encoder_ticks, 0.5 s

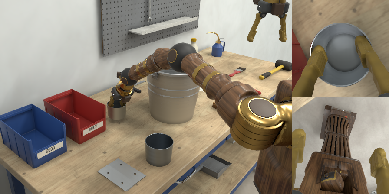R joints 145 -10 58 54 -25 -98 52, 427 63 445, 0 -1 -100, 0 -100 1, 100. L joints 108 22 -25 54 36 -23 -22, 633 587 83, 47 27 -84, 51 -86 0, 46. Torso joints 477. Camera -547 551 714, 89 -7 -45, -7 -100 2
3702,1933,2710,2661,1763,938,2637,100,3281,2293,1764,2663,2462,1784,1798,46,477

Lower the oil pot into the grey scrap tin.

3703,1934,2710,2664,1762,940,2638,100,3515,2162,1678,3005,2485,1861,1855,64,478
